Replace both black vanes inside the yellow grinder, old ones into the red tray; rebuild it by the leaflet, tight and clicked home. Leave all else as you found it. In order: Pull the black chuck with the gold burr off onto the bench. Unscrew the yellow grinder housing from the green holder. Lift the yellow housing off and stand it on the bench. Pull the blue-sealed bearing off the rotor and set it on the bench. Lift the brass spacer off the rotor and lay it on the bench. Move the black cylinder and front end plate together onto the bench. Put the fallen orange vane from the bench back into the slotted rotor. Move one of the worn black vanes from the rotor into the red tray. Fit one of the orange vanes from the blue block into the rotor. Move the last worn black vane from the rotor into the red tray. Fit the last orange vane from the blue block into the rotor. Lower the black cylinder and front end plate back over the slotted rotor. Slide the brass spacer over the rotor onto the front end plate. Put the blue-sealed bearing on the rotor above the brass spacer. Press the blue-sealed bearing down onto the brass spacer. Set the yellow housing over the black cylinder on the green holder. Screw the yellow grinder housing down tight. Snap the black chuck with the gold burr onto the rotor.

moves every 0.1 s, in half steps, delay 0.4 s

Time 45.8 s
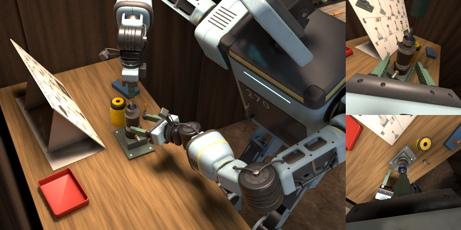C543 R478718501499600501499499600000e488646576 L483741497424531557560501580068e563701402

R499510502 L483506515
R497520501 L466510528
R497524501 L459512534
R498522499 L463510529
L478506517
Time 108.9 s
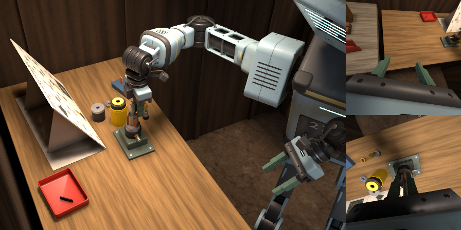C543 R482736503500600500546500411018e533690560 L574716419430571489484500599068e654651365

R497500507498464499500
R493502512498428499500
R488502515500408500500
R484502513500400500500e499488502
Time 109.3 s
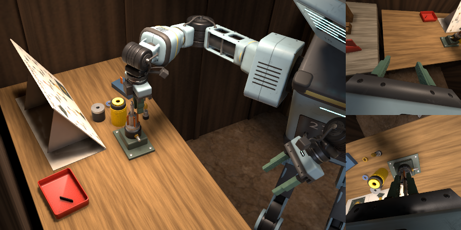C543 R482734503500600500546500411018e533690560 L574716419430571489484500599068e654651365

R479500509500394500500
R479500505500394500500
R481502499500400500500
R482504495500412500500
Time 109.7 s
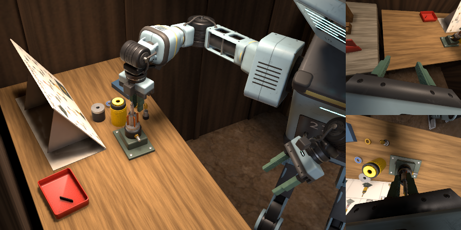C543 R480734505500600500585500447018e533690561 L574716419430571489484500599068e654651365

R487514495500438500500
R493528497500466500500
R498534499500486500500
R500532500500496500482
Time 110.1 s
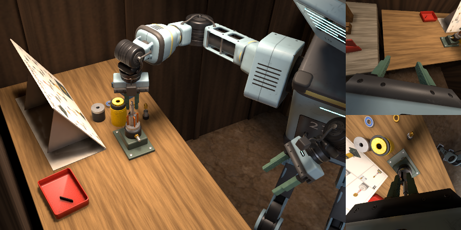C543 R476734506500600500598500519018e531688560 L574716419430571489484500599068e654651365

R502520501
hold
hold
R500498500
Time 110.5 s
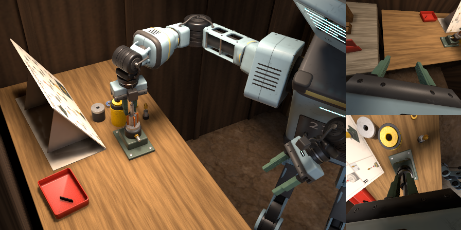C543 R475740505500600500591500542018e530688559 L574716419430571489484500599068e654651365

R500482500
R500462500
R501448498
R500444500
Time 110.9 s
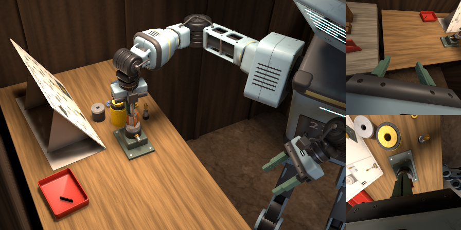C543 R475742505500600500591500542002e531689559 L574716419430571489484500599068e654651365

R496454509
R494468517
R495484513
hold
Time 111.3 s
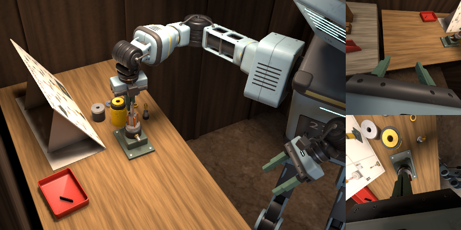C543 R475733505500600500591500542002e530688559 L574716419430571489484500599068e654651365

hold
hold
R500480500
R500456500
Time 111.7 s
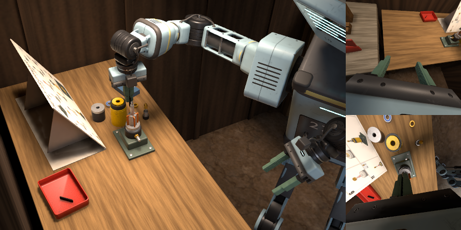C543 R474727508500600500591500542002e530688558 L574716419430571489484500599068e654651365

R500438500
R499434497500498500500
R492454488502492505500
R481482478505484510500
R462506453507476516500
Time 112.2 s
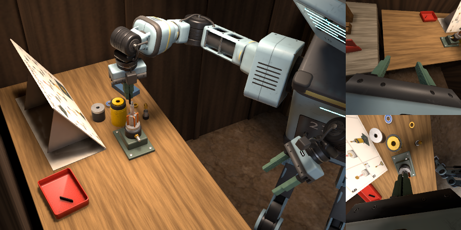C543 R474723508500600500591500541002e529688558 L574716419430571489484500599068e654651365

R444520429507470520500
R435526413510466523500
R431530407511466521500
R431532407512468520500
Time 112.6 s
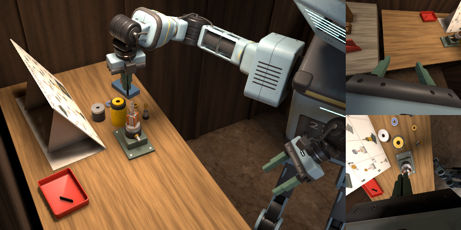C543 R472713505496600502588503547002e526686555 L574716419430571489484500599068e654651365

R431534407514470520500
R433538408514470520500
R432542409514472520500
R433546412514472518500
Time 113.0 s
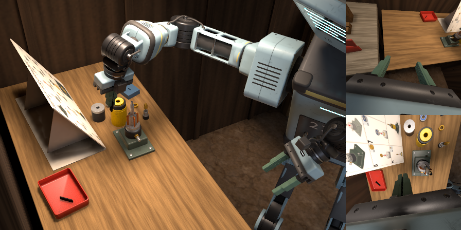C543 R459718488481598506573510567002e516682544 L574716419430571489484500599068e654651365

R435550413517472517500e468480406
R439558419519472518500e474478400
R443562425517474517500e481484398
R456568442516478515500e490494410
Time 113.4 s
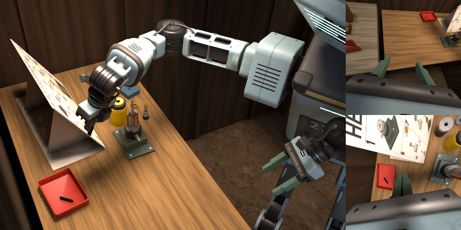C543 R444726468466593510555511583002e506678527 L574716419430571488484500599068e654651365

R468568460514482514500e493502422
R481558478509488510500e499500446
R492546493505492504500
R498524499
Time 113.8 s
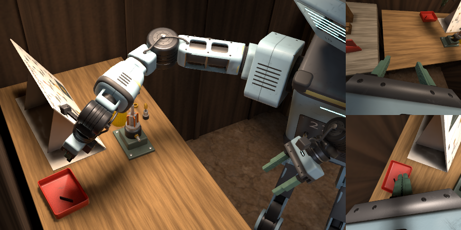C543 R431739450452587514536505593002e500674505 L574716419430571489484500599068e654651365

hold
hold
hold
R500516500
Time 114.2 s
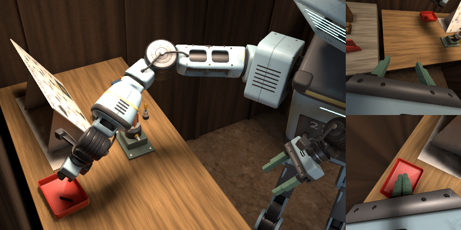C543 R427751445445582515526500596002e500674493 L574716419430571489484500599068e654651365

R500532500e500502478
R500540500
R501536496
R503530499e501506481
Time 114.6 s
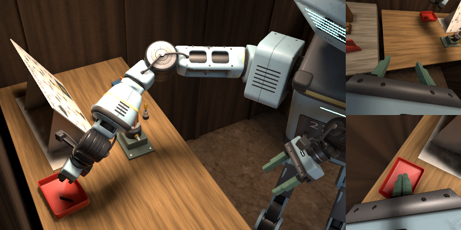C543 R427753445445582515526500597002e500675493 L574716419430571489484500599068e654651365

R502522501499500502516e500500483
R500512500e501500492
hold
hold
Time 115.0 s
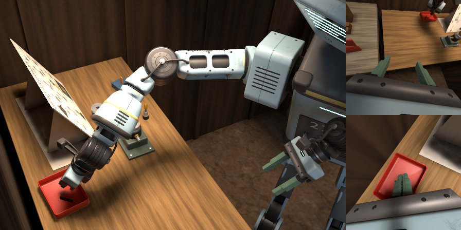C543 R427761445445582515526500597002e500676488 L574716419430571489484500599068e654651365

hold
hold
R500478500
R500454500
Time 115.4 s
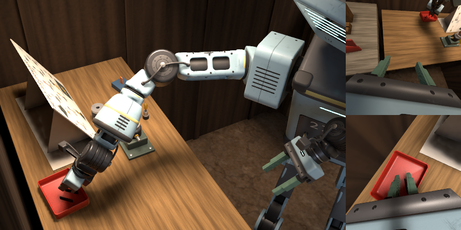C543 R427763445444582515526500596018e500676486 L574716419430571489484500599068e654651365

R502432501
R501416503
R499398502501500498500e503464536
R502386501e504464534
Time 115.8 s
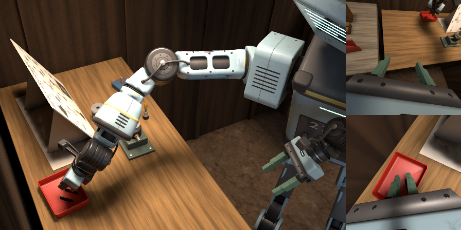C543 R427760445444582515526500596018e500675487 L574716419430571489484500599068e654651365

R503388503499502497500e506464530
R503396510497504497500e506468528
R506414524496504494500e504480534
R509432538497506492500
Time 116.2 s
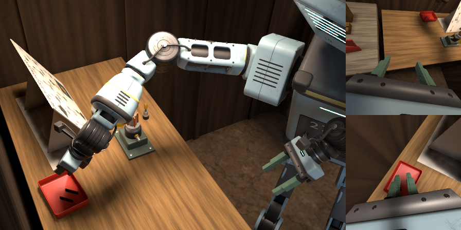C543 R427740445445582515526500597018e500668494 L574716419430571489484500599068e654651365

R513446556495508492500
R516456575493508491500
R521474596491510490500
R524486606490510487500
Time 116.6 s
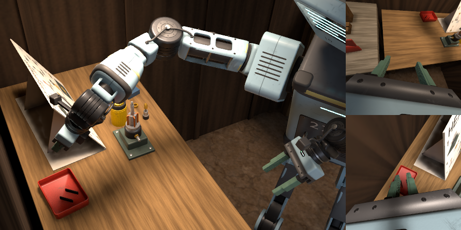C543 R428719448448584514528501596018e502661501 L574716419430571489484500599068e654651365

R525500613492510486500
R526510617492512486500
R527518620492512488500e533606564
R527524620494512489500e536596550
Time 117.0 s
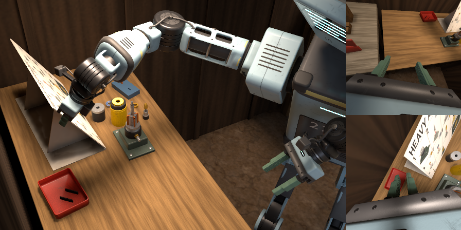C543 R432710466455588512535505594018e504665517 L574716419430571489484500599068e654651365

R526528622496512488500
R525532619494510487500
R527536620494512487500e541550539
R525538619496512488500e546520552
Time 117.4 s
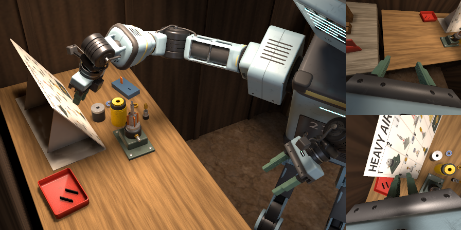C543 R438712491463593509542508590018e510685534 L574716419430571489484500599068e654651364

R525538619495510490500e548498559
R524540616495510490500e547494555
R524544614496512488500e544492547
R524544610496512488500e538496536
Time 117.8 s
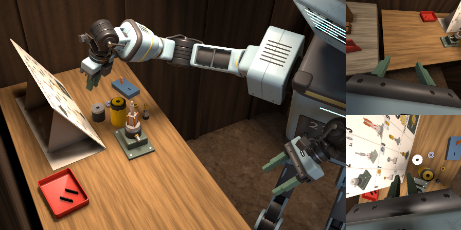C543 R443719516473596507550508586018e518701542 L574716419430571489484500599068e654651364

R524548610495512490500
R524552610494512489500
R525556606494512487500
R523558601497510486500
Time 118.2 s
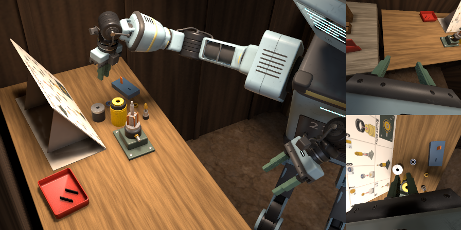C543 R448728541482598505558507581018e528700554 L574716419430571489484500599068e654651365

R523562590497510486500
R519562574496512488500
R511554545499510491500
R504542519500504496500
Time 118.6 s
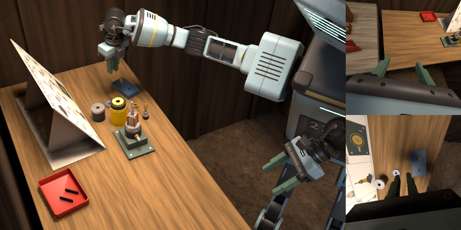C543 R453739565491600502565504576018e534701558 L574716419430571489484500599068e654651365

R500524504501502498500
hold
hold
hold
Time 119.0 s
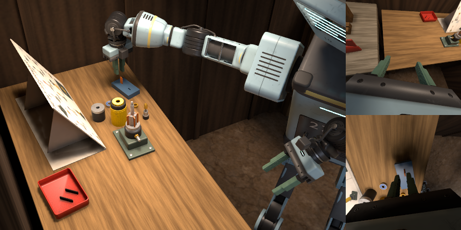C543 R457752579499600500571500571018e532700557 L574716419430571489484500599068e654651365

R499518502
R499538504
R497542503
R497536501500500500482
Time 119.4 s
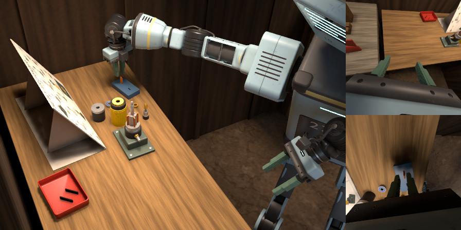C543 R457754579500600500571500570018e531700556 L574716419430571489484500599068e654651365

R500520500
R500506500
hold
R500498500
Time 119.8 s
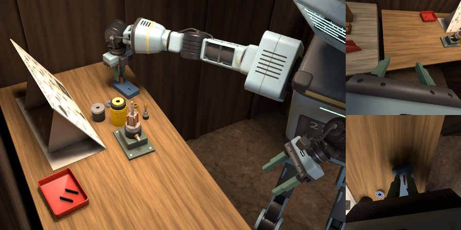C543 R456761580500600500571500570018e530702555 L574716419430571489484500599068e654651365

R500482500e504502501
R500464500
R502444494500502500500
R505430487500506500500
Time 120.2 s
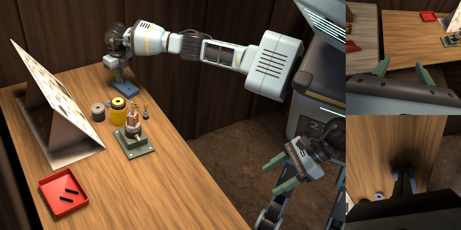C543 R456762580500600500571500570002e529702554 L574716419430571489484500599068e654651365

R507424471500508500500
R512420453500508500500
R515420433500510500500e519482522
R519426417500512500500e522462528
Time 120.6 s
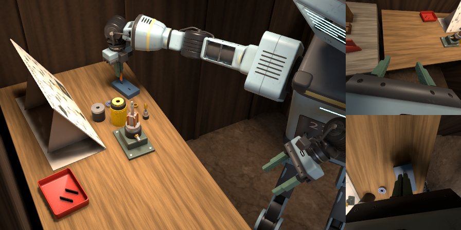C543 R457753579500600500572500569002e530701555 L574716419430571489484500599068e654651365

R521434405501512498500e517454524
R524442398499512497500e511462515
R525450392498512499500
R524458389498514499500
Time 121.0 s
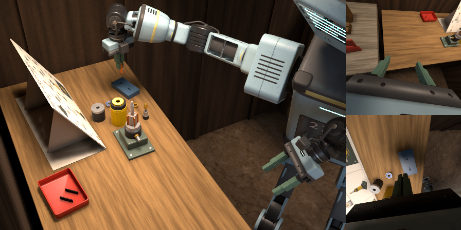C543 R459736567499600501577500564002e535698560 L574716419430571489484500599068e654651365

R523464385498514499500
R523470385498514499500e478480489
R525482385500514500500e477474487
R525492390500514500500
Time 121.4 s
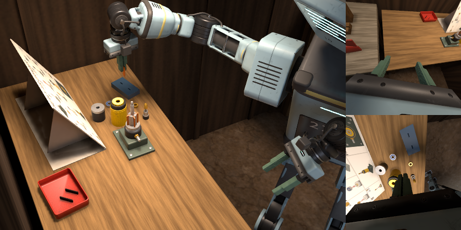C543 R465725545499600501582500557002e538691564 L574716419430571489484500599068e654651365

R518506408498514499500
R513522432498512499500
R511532455
R509534471498502499500
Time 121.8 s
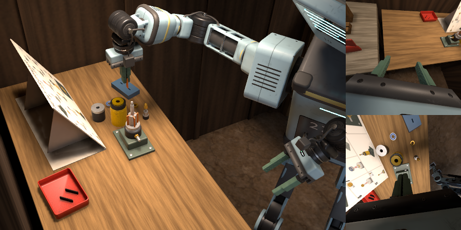C543 R471719520499600501588500548002e533688561 L574716419430570488484500599068e654651365

R506532485
R502526494
R501516498
hold
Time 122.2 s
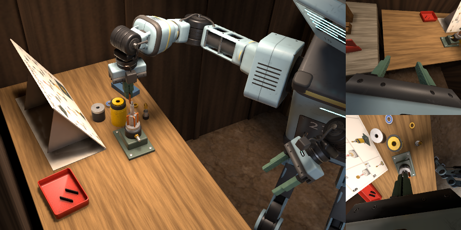C543 R474724507500600500591500542002e529687558 L574716419430571489484500599068e654651365

hold
hold
R499506502502502501500
R499510502
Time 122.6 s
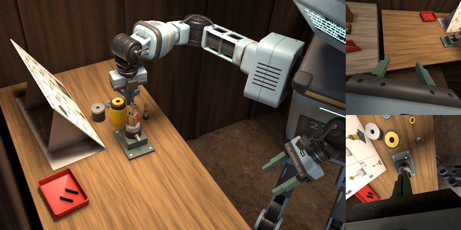C543 R474729505500600500591500542002e530688558 L574716419430571489484500599068e654651365

R500514500
R500514500
R500508500
hold
hold
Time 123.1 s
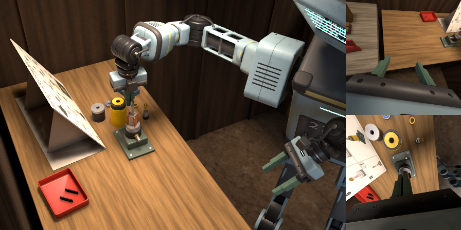C543 R474730506500600500591500541002e530688558 L574716419430571489484500599068e654651365

R500512500
R500526500
R500534500
R500534500
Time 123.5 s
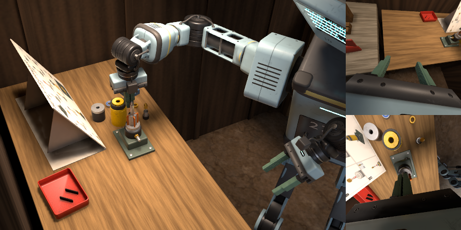C543 R474732506500600500591500541002e530688558 L574716419430571489484500599068e654651365

R500530500
R500522500
R500512500
R500504500500500500516
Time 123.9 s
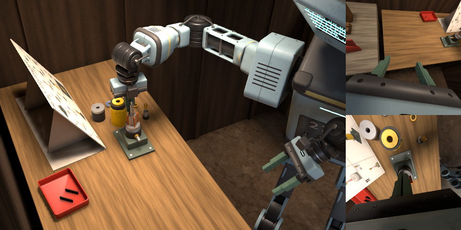C543 R474737506500600500591500541002e530689559 L574716419430571489484500599068e654651365

hold
hold
hold
R500496500
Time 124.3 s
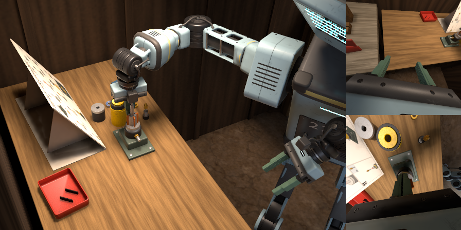C543 R474741506500600500591500541003e531689559 L574716419430571489484500599068e654651365

R500478500
R499460497498496499500
R496460494498478499500
R492472493500458500500e490486494
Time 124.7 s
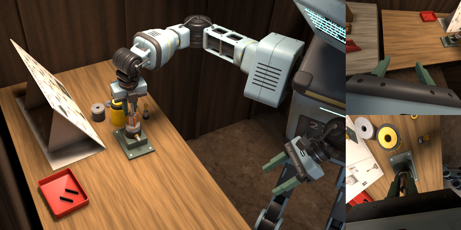C543 R474741506500600501591500541018e531689559 L574716419430571489484500599068e654651365

R489482489500432500500
R484488485500414500500
R483490483500406500500
R483492483500404500500
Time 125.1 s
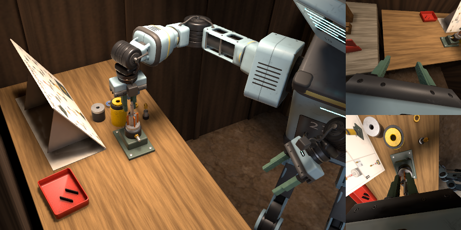C543 R474734505500600500586500551018e530689558 L574716419430571489484500599068e654651365

R484492485500412500500
R488494487500428500500
R494496493500458500500
R499498497500484500500
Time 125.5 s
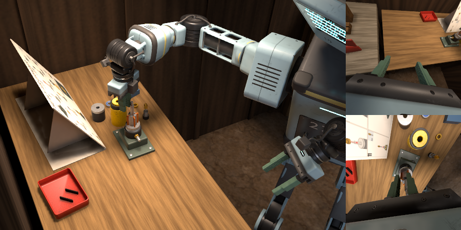C543 R471731502500600500539500592018e526687556 L574716419430571489484500599068e654651365

hold
R500500500
R497498501500504500540
R496488505500522500540
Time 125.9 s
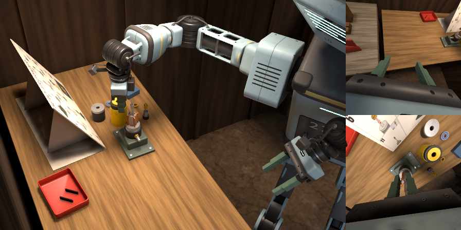C543 R469730500500600500496500600018e524686553 L574716419430571489484500599068e654651365

R493480508500544500540e498494499
R484482520500568500535e498492499
R475488531500586500500e500498500
R468498539500596500500
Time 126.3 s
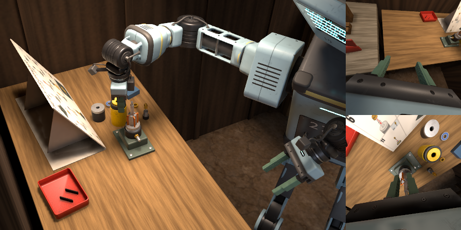C543 R468730500500600500499500600027e524686553 L574716419430571489484500599068e654651365

R464506542502598501500
R463512541502596501500
R462516543500596500500
R461522545500598500500e495496496
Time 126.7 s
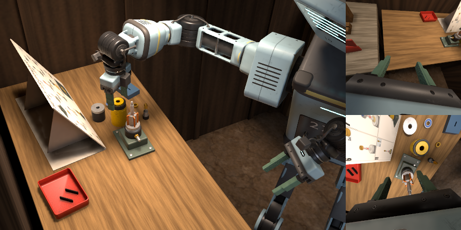C543 R464726505500600500551500586070e523685553 L574716419430571489484500599068e654651365

R461528545500598500500e494496493
R461532545502598501500e493500491
R462536543502598501500e491496490
R465546540500596500500
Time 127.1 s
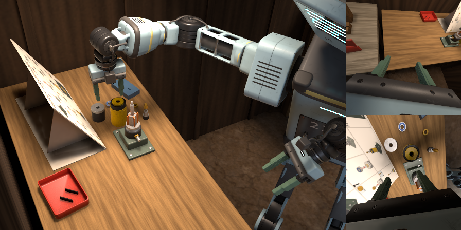C543 R456729514500600500595500530070e523686552 L574716419430571489484500599068e654651365

R469552537500594500500
R474560529502588501500
R481564521502574501500
R489556511500548500500
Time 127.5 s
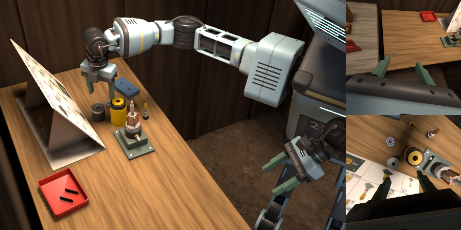C543 R447737524501600500591500458070e521685550 L574716419430571489484500599068e654651365

R496542505500522500500
R500522500501508503500
R500506500
hold
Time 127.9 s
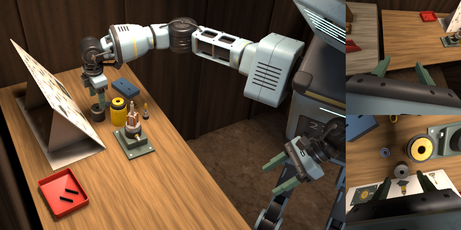C543 R442750530501600500551500414070e518686546 L574716419430571489484500599068e654651365

hold
R498516499
R497534501
R497538501
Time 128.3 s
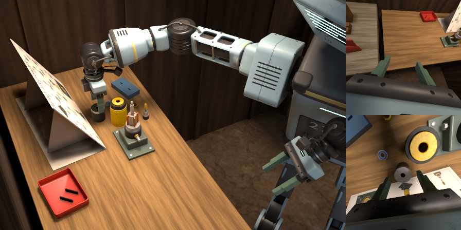C543 R442754530500600500545500411070e517686545 L574716419430571489484500599068e654651365

R497534501
R500524500
R501514498
hold
